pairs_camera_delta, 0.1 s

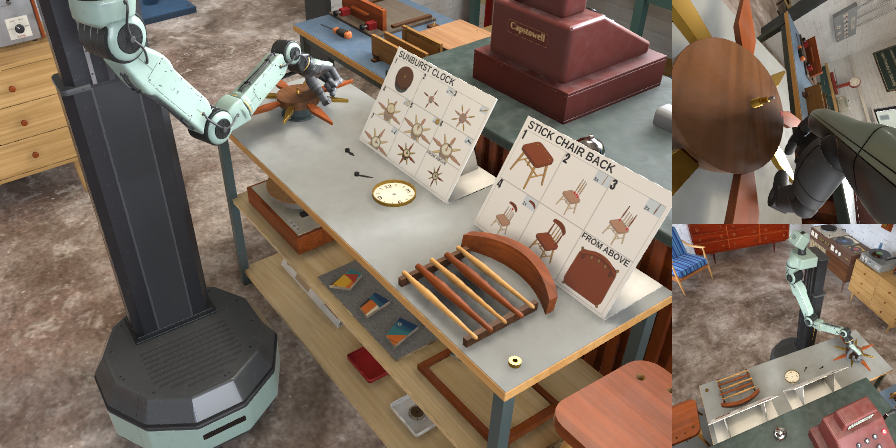R -9 -400 2293, 54 75 39, 24 -58 77, 16, tips 22 32 129, 23 81 131, 7 52 89, -13 48 79. Base. Camera 1105, -5 -80 -60

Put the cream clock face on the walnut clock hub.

position x=+0 y=-3 z=-3 grip=+1 thumb thumb_x=+0 thumb_y=+0 thumb_z=-1 index index_x=+0 index_y=+0 index_z=+0 middle middle_x=+0 middle_y=+0 middle_z=+0 ring ring_x=+0 ring_y=+0 ring_z=+0 | base forward=+0 left=+0 turn_left=+0.0
